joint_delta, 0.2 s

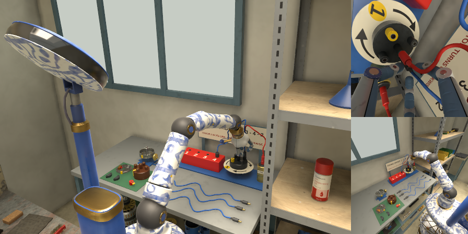R joints -1 38 -20 72 24 41 -20, 734 -109 152, 53 -4 -85, 84 -7 53, 25, tips 0 -21 147, 17 11 146, -18 10 146. Torso joints 479. Base. Camera -582 -553 879, 78 52 -36, 53 -84 -5

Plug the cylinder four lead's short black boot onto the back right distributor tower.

R474446489548488512524506t500497500i506503500m497502500 B500500500
